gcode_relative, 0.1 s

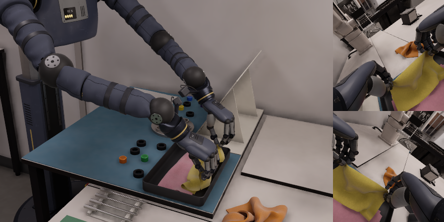R 738 -133 83, 3 14 -99, 94 32 8, 1, tips 17 40 123, 21 65 125, 4 47 126, -12 51 122, -28 53 109. L 702 27 89, 8 -13 -99, -100 -5 -8, 0, tips 16 -41 122, 20 -56 124, 4 -55 124, -13 -53 122, -28 -54 109. Base. Camera 1140 -940 670, -50 76 -41, 83 56 2

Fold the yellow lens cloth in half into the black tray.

T1 G91 G1 X-0.3 Y0.0 Z-2.4 A0.0 B-1.6 C0.0 S0.0
T2 G91 G1 X0.5 Y0.3 Z-1.3 A0.1 B-1.7 C-0.1 S0.5
